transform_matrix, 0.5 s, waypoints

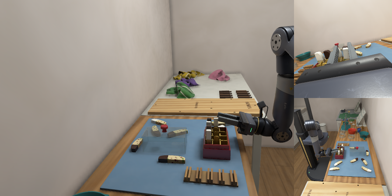R 418 -293 116, 96 13 25, 13 -99 4, 29. Base. Camera 360 604 463, 37 -89 -27, -93 -36 -8
matrix: -0.250 0.128 0.960 0.418 0.003 -0.991 0.133 -0.293 0.968 0.036 0.247 0.116; gripper: 0.029
base: 0.000 0.000 0.000

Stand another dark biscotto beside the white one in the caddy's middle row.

matrix: -0.081 0.475 0.876 0.472 0.417 -0.783 0.463 -0.285 0.905 0.403 -0.134 0.166; gripper: 0.034
